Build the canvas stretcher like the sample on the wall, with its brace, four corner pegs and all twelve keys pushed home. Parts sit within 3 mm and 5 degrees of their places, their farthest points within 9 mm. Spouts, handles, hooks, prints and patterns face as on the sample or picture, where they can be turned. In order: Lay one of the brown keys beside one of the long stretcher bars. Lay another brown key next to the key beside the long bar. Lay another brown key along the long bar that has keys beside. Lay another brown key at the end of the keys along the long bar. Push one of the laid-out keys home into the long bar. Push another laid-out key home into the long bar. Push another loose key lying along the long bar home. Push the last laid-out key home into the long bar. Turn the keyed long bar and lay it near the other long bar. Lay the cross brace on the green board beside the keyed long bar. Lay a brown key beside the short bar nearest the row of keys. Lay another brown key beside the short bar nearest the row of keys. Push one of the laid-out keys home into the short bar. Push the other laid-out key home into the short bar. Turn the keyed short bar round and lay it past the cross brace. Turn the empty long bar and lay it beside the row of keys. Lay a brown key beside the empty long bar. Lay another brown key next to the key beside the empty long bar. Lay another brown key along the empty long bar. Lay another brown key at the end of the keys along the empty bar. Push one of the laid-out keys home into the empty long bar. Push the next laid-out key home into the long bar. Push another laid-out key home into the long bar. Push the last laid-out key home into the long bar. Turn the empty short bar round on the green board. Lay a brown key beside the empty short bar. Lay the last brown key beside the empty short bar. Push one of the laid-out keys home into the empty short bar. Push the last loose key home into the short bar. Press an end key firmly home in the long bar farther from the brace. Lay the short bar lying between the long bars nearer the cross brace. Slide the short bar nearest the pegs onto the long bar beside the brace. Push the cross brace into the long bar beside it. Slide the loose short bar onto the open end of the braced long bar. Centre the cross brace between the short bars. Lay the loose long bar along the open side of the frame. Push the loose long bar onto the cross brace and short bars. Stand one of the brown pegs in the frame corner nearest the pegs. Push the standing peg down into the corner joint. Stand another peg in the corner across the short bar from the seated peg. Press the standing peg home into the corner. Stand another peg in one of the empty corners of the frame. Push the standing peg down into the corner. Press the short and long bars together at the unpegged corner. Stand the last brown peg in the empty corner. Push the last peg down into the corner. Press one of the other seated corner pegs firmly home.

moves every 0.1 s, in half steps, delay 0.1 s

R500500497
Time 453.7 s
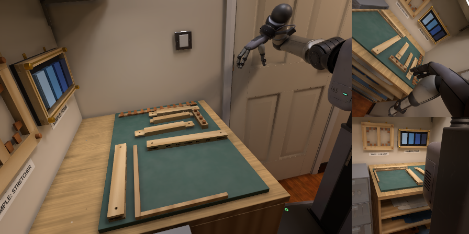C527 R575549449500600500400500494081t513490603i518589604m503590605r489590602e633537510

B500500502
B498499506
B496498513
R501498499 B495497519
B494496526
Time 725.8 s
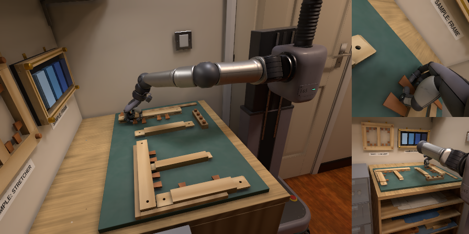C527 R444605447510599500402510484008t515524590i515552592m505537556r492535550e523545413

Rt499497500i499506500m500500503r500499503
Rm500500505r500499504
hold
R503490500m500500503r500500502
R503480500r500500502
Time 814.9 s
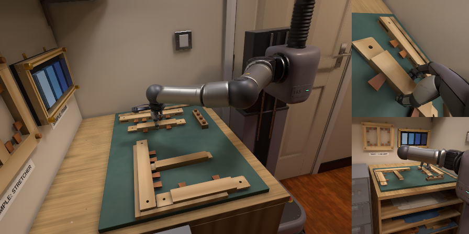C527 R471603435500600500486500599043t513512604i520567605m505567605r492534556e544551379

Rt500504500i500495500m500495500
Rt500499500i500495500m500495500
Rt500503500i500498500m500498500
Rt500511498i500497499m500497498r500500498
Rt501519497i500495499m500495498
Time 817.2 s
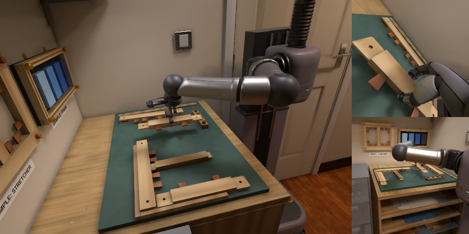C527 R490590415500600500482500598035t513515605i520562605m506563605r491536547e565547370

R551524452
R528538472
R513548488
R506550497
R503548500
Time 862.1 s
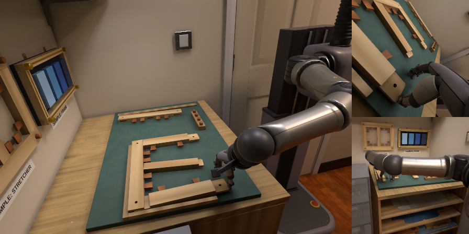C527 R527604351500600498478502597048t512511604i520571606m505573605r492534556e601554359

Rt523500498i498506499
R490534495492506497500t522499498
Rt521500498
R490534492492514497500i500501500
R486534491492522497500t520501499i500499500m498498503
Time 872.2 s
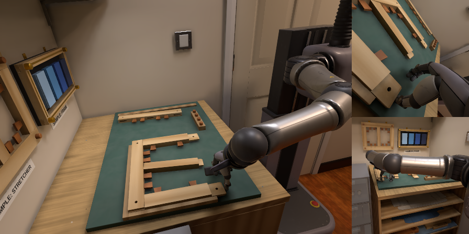C527 R525604351499600496483504598045t512509604i520565604m505567604r492534555e599553360

R492532497496526496500t500499500i500510501m500507502
R488532495496534496500i500511501m500508502
R485532495494536497500t502498501i500514502m500509503
R483532496494538497500t504497501i500515502m500509503
R482532495494538497500t508495501i499517501m500510503
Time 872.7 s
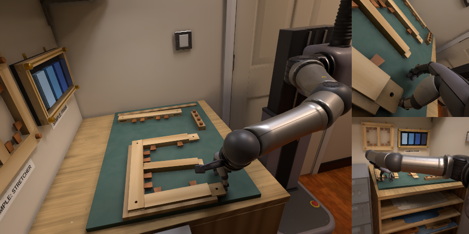C527 R524603351498600497503503600047t504509604i520566605m505571605r492534556e591553362

R479534495494538497500t512494501i499519499m500509502
R479536498494532497500t516493501i499519499m500508502
Rt521491501i499518498
R483532499493510498500t525490501m499503502
R486528499492498500500t527489501
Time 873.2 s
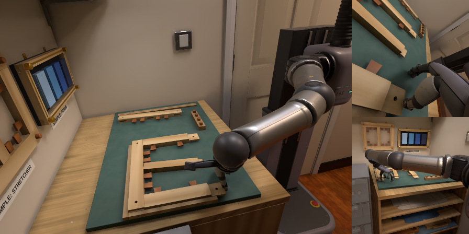C527 R523604351499600498519502598058t498510603i519584605m506577604r492534556e583554365

R489520497494490500500t519495502i500494500m499497502
R493516495494484500500t515501502i501495501m499498501
R494510497497480500500t513513500i500490502m500492500r500500498e533506486
R497506497499478501500t513528496i500484502m500484499
R501500499503476503500t512526495i500483501m500484498r500500497
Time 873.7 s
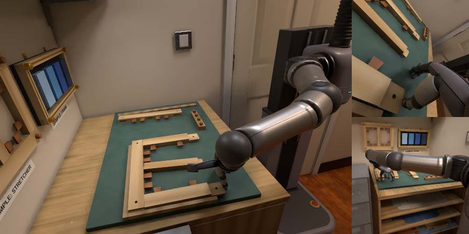C527 R524604351500600498507502600042t504521602i518581605m505569604r492534554e589554363

R504496499507474502500t509486502i501489500m500502501r500500501
R506496497508476500500t508472504i501493499r500500502
Rt508467503
Rt510477500i501501500
R500498500503498500500t510484499i500502500
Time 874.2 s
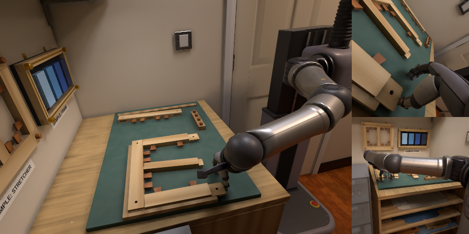C527 R524603350500600502493498600052t509506604i520569605m505571605r492534555e593554361

Rt511491499
Rt511495499
Rt511498499
R499500501t511500500
Rt511501500
Rt511502500
R499500501499500501500t511503500
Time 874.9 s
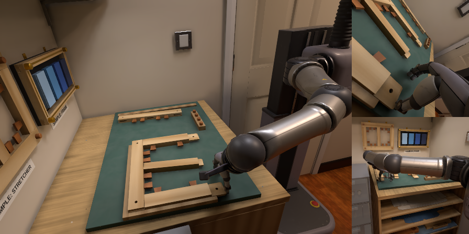C527 R525603350500600503492497600058t511500604i520571605m505571605r492534555e594554361

R500498503499490501500t511504500
R503498503500482500500t506505501i500499500m500499500
R501498504501482501500t502507501i500497500m500497500
R501500504499490501500t500515500i500493500m500493499r500500498
R501504504493496501500t499503500i500501500m500501500r500500501
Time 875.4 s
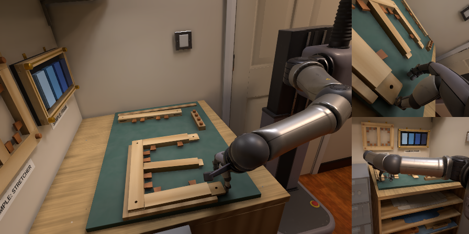C527 R525603350500600503483497599049t514507605i520569605m505569605r492534555e598554360

R503510506487500498500t499499500i500503500r500500501
R503514506487500498500t499495500m500504501r500500501
R503520503489500497500t499495500i500501500
R501526501492500497500t500498500
R500532500494502497500i500503500m500503501
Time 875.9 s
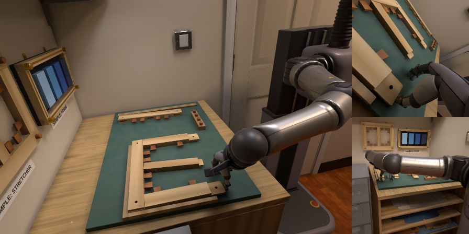C527 R525604351500600496482503598048t512508604i520569605m505569604r492534556e599553360

R496534498494514497500
R493532495494524497500t500499500i500505501m500505502
R489532494494534497500i500506501m500506502
R486532494494536497500t501498500i500508501m500508502
R485532495494538497500t504498500i499509501
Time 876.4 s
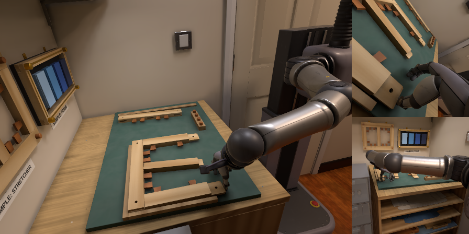C527 R524604351498600496494504600048t508508604i520568604m505569604r492534556e593553361

R482532495494538497500t507497501i499511502m500509503
R481532493493538495500t511496501i499512501
R479534495493534495500t516495502i499512501m499508503
R480534496492526497500t521494501
R485534498493516498500t525494501i498510499m498504502
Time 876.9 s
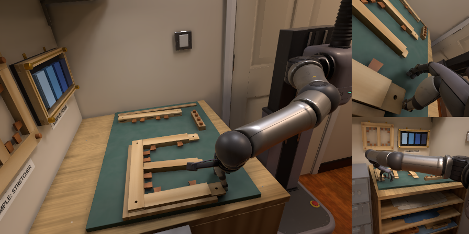C527 R523603350498600498515503599052t497509603i521572606m506575605r492534556e585553364

R486530499493504498500t528493502m498502502
R489524499493492498500t522495502i498505499m499497501
R492518500494486500500t517497503i500498500m499496501
R496512498496482501500t515498502i501495500m500496501e536504483
R499508499499478501500m500496501e538506485
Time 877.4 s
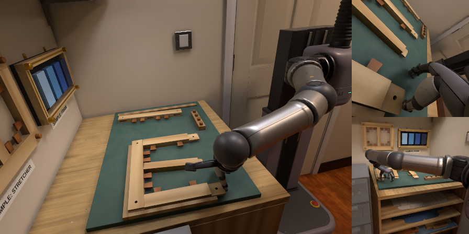C527 R524604351500600498513502599057t499508603i519580605m505576604r492534556e585553364

R499502499500476500500t512500502i501495500e535504488
R501498499506476500500t511500501i500494500
R504496499510476502500t509504501i500498500
R506496500510484502500t509516499i499494500m500493499r500500498
Rt508499501i500498500m500499500r500499500
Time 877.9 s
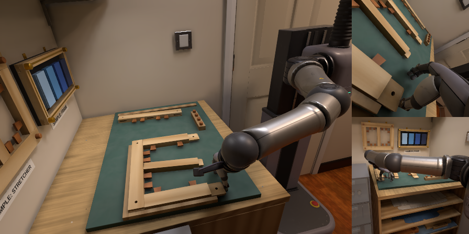C527 R524603350500600500497500600052t506508604i520573605m505572605r492534556e592554362

Rt507495501i500499500r500500501
Rt507491501r500500501
R500498503500500500500t507493500
Rt507495500
Rt507496500
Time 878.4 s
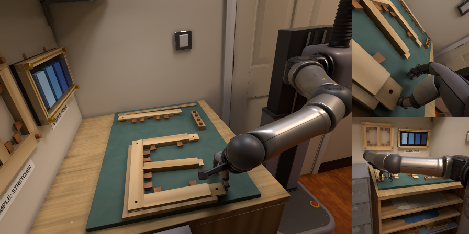C527 R525603351500600503493497600051t510507604i520571605m505571605r492534556e594554361

R504500502t508496500
R513498502
R514484504t508497500
R507462505t505498500i500499500m500499500
R483454523t500504500i500498500m500498500
R449462551497502500500t498513499i500494500m500495499r500500498e468488510
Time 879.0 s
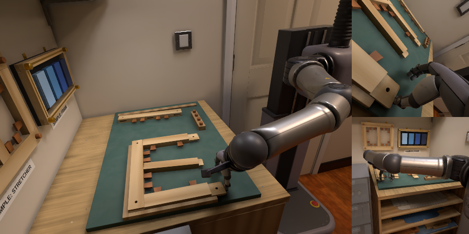C527 R526601351500600503493497600053t516505605i520571605m505571605r492534556e596553360

R422480578t498521497i500491499m500491498
R406492590494502500500t498499500i500502500m500502500r500500501
R415498585r500500501
R431498570
R457498547t499495500
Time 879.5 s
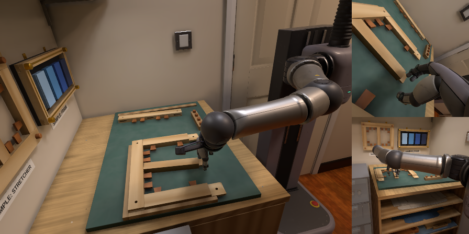C527 R512597364500600500494500600043t513513604i520568605m505568605r492534555e586551364

R477498526
hold
hold
hold
R499514501
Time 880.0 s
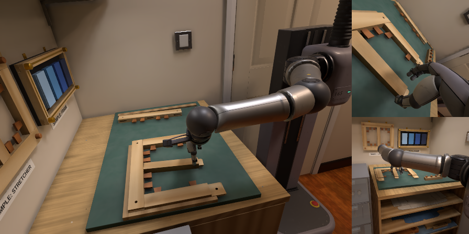C527 R506597370500600500494500600049t513509604i520570605m505570605r492534555e582551366

R497526500
R497534500
R500530500
R501520501
hold
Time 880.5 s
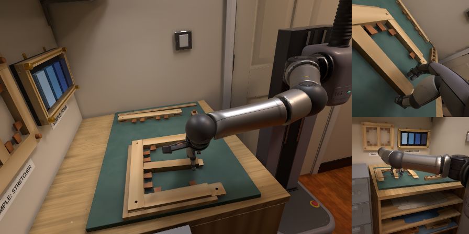C527 R506602370500600500494500600049t513509604i520570605m505570605r492534555e581553366

hold
Rt500505500i500496500m500496500
Rt500506500i500495500m500495500
Ri500495500
Rt500504500i500495500m500495500
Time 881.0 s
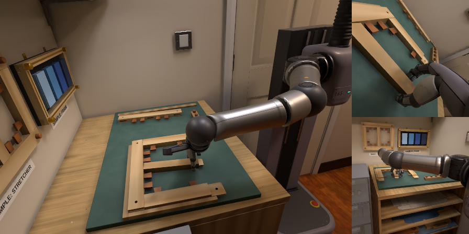C527 R506603370500600500494500600040t513513604i520566605m505566605r492534555e581553366

Rt500504500i500495500m500495500
Rt500504500i500495500m500495500
Rt500504500i500495500m500495500
Rt500504500i500495500m501495500
Rt500499500i500495500m501495500
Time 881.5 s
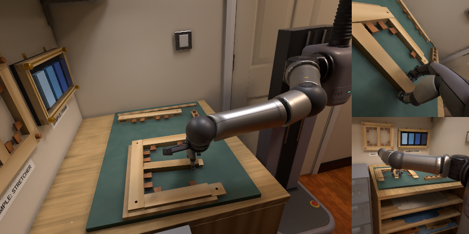C527 R506603370500600500494500600029t513517604i520559605m505559605r492534555e581553366

Ri501500500m500498500
Rt500506499i500498499
Rt501513498i499496499m499497499r500500498
Rt501516496i499493498m500494497
R501498507500498500500t501514497r500500497
R499498511500494500500t501514497i499492498m500492497
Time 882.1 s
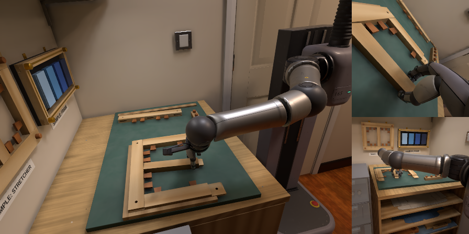C527 R506603370500600500494500600025t513519604i520557605m505557605r492534553e581553366

R499498517500490500500r500500498
R498498518500488500500r500500498
R498498518500488500500m500493498r500500498e510506493
R498498518500488500500
Rr500500498
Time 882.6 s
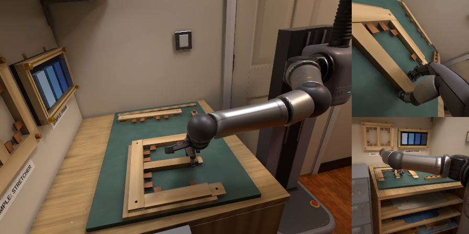C527 R505603372500600500487500599025t512519604i520556605m505557605r492534550e583553365

hold
hold
Rr500501499
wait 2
R500498503
R498498504499498501500r500501499
hold
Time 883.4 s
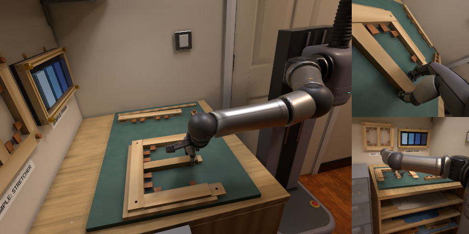C527 R505603374500600500484500599025t512519604i520556605m506557605r492535548e584554365

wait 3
Rt501508499i500497500m500497499
Rt501500500i501500500m500499500
Rt500499500i500501500m500502500
Rt500498500i500503500m500503500
Rt500497500i499504500m500504500
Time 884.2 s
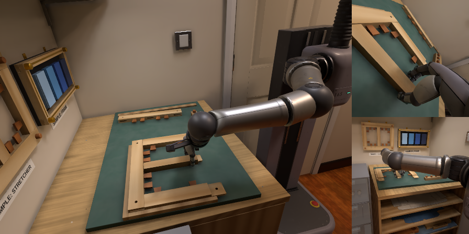C527 R504603374500600500483500599029t512517605i520558605m506558605r492536547e584554365

Rt501493500i500508500m500509500r500499502
Rt501495500i500507500r500499504
Ri500505500r500499504
Ri500503500r500499505
Rr500499504
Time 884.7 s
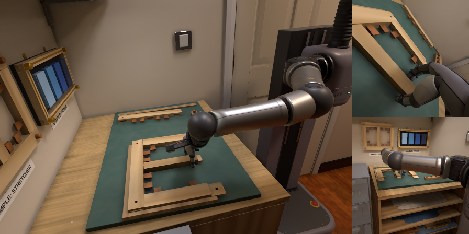C527 R504603374500600499483500599044t512511605i520567605m506567605r492534552e584554365

R503488500r500500503
R503468500r500500502
R500454518
R496452552500502500500
R491462586t500495500i500505500m500506500
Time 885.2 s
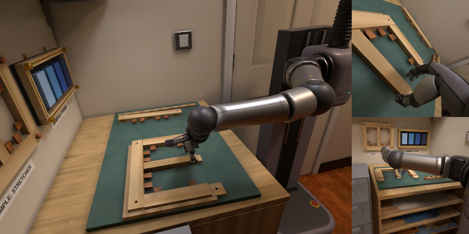C527 R504597376500600499484501599044t512511605i520568605m506567605r492534555e584550365

R487478611500504500500e487488506
R487488623e478496509
R488496624501504501500
R489500607
R493508579
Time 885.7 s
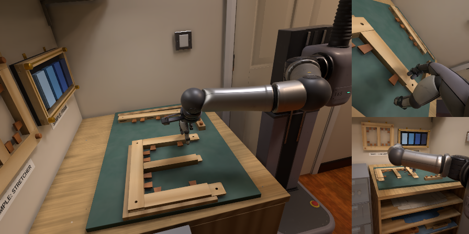C527 R502595397500600499486501599054t512506605i520572605m506573605r492534555e582549366

R496510549500502500500
R499508525
hold
hold
hold
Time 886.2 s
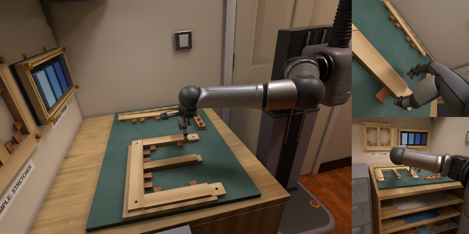C527 R501596405500600499487501599054t512506605i520572605m506573605r492534555e579548367

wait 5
R503512500
R503526500
R503534500501500499500
R503534500
R503524500
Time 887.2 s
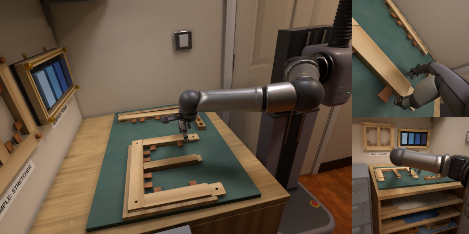C527 R501601405500600500487500599054t512506605i520572605m506573605r492534555e579550367

hold
hold
Rt500504500i500496500m500496500
Rt500505500i500495500m500495500
Rt500505500i500495500m500495500
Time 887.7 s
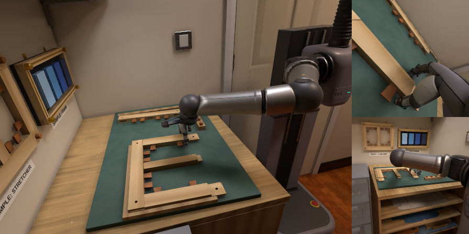C527 R501603405501600500487500599049t512509605i520569605m506570605r492534555e579551367

Rt500504500i500495500m500495500
Rt500504500i500495500m500495500
Rt500504500i500495500m500495500
Rt500504500i500495500m500495500
Rt500499500i500499500m500495500
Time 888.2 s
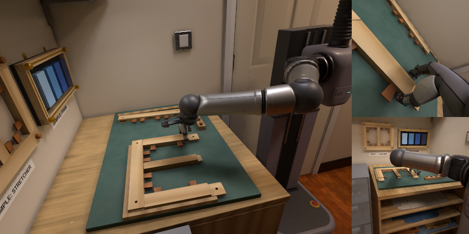C527 R501603405501600500487500599038t512513605i520563606m506563605r492534555e579551367

Rt500504500i500498500m500499500
Rt501512498i500495499m499496499r500500498
Rt502521495i499491498m499493497
Rt502521495i499491498m499491497r500500497
R501498501t502521495i499489498m500489497
R500498506500496500500i499488498r500500498
R498498510501494501500r500500498
R498498510r500500498
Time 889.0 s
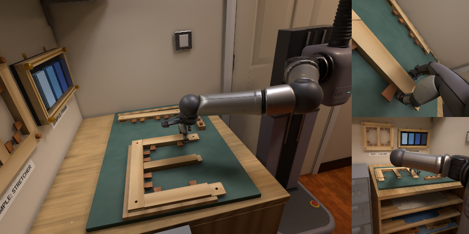C527 R501603405501600500486500599035t513515604i520562605m505562605r492534552e579551367

R498498507499496501500
Rr500500498
R499498501
hold
Rt502521495m500490497r500501499
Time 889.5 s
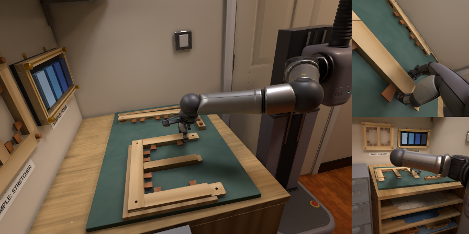C527 R500603407500600500484500599035t512515604i520562606m505562605r492534549e579551367

Rt501511499i500494499m500495499
Rt501500500i500499500m500499500r500500501
Rt500499500i500502500m500501500r500499501
Rt500498500i500503500m500503500
Rt500497500i500504500m500504500
Rt501493500i500508500m500508500r500500501
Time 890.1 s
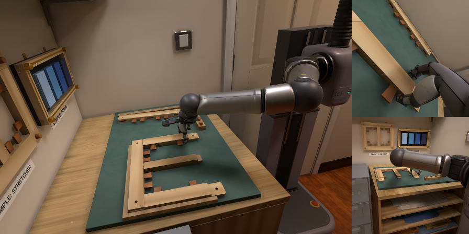C527 R500603407500600500484500599040t512512605i520564606m505564606r492534549e579551367

Rt501495500i500508500m500507500r500500504
Rr500500504
Ri500502500r500500504
hold
R503486500r500500502
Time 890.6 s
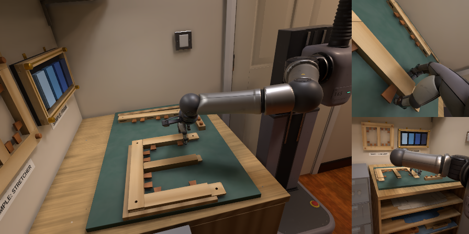C527 R500603407500600500484500599053t513506605i520572606m506571606r492534554e579551367

R501466501
R491448517
R472444544497502503500e468480521
R454454574496502504500t500503500m500499500e444484537
R439472596493504507500t500508500i500498500m500496499r500500499e428488552
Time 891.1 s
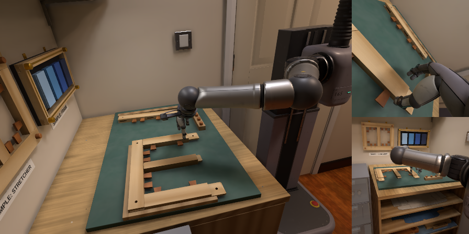C527 R497596410499600499484501599053t513506605i520572606m506571605r492534555e575547370

R431486608493504507500t500503500i500500499m500499500r500501500e420492564
R428494614491504508500t500498500m500501500r500500501
R426496615491504508500r500500501
R426498615491504508500m500502500
R425498617492504510500i500500501
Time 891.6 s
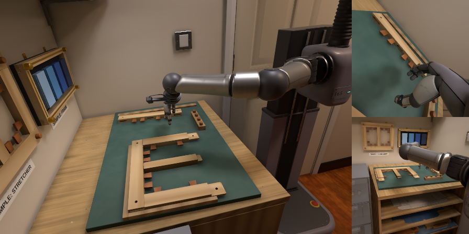C527 R483593432495600493487506599051t513508605i520572605m506571605r492534556e558546385

R426500615492504510500
R428500611492502510500i500499500
R432500604492502510500
R448506585493502507500
R467516559
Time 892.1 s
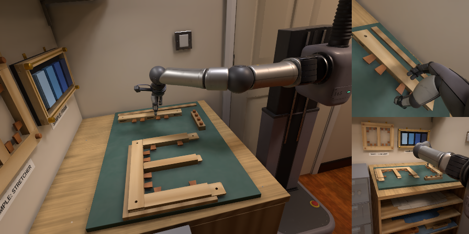C527 R467593454489599488489511599052t513507605i520571605m506572605r492534556e545549409

R483520532
R494514514
hold
hold
hold
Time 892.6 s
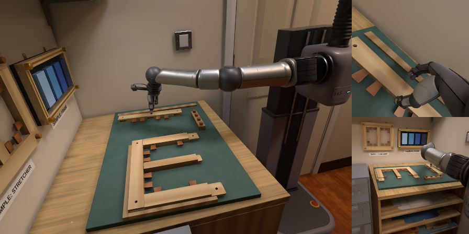C527 R464596460488598486489512599052t513507605i520571605m506572605r492534556e544551416

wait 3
R504496496
hold
hold
R503498497
hold
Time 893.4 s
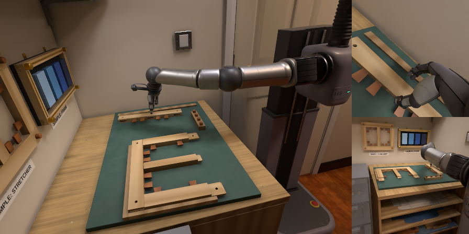C527 R464596460488598486489512599052t513507605i520571605m506572605r492534556e544551415

hold
R502512496
R502526496501502501500
R502534496
R502534496
R503524497
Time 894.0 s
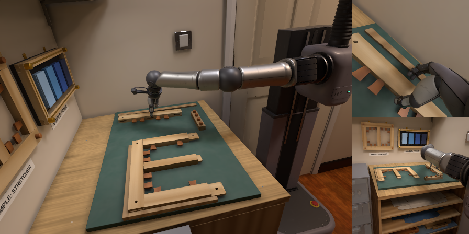C527 R463601459487598487490512599052t513507605i520571605m506572605r492534556e544551415

hold
hold
Rt500503500i500495500m500496500
Rt500504500m500495500
Rt500504500i500494500
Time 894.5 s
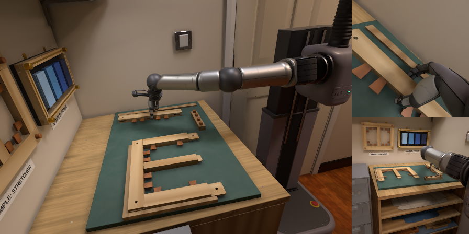C527 R464603459487598487490511599049t513508605i520569605m506570605r492534556e544552415

Rt500504500i500495500m500495500
Rt500504500i500495500m500495500
Rt500504500i500496500m500495500
Rt500504500i500501500m500495500
Rt500502500i500499500m499499500
Rt500509498i499496499m499497499r500500498
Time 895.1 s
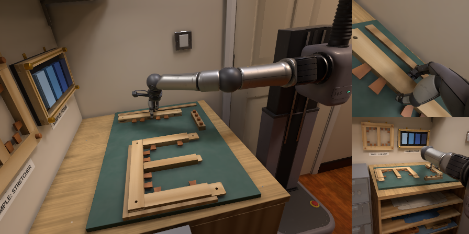C527 R464603459487598487490512599038t513513605i520564605m506563605r492534556e544552415

Rt501516497i499492499m499494498
Rt501517497i499492499m500492498r500500497
Rt501517497i499491499m500491498
Rr500500498
Rr500500498
Rt501518496i500491498r500500498
hold
